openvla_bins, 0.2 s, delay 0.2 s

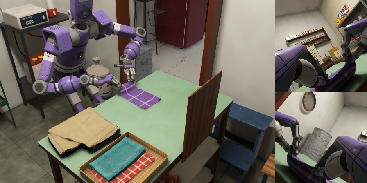R -120 -36 1735, 78 55 30, 62 -59 -52, 0, tips 16 41 125, 21 54 126, 2 47 126, -12 47 121. L -53 -76 1797, 16 95 -28, -19 31 93, 0, tips 12 -41 125, 22 -51 126, 1 -51 126, -13 -47 122. Base. Camera 1766, -2 -84 -54

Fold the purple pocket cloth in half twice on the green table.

135 123 118 137 122 138 0 128 128 128 128 128 128 128 128 128 128 128 128 135 123 117 137 121 138 0 128 128 128 128 128 128 128 128 128 128 128 128 128 128 128
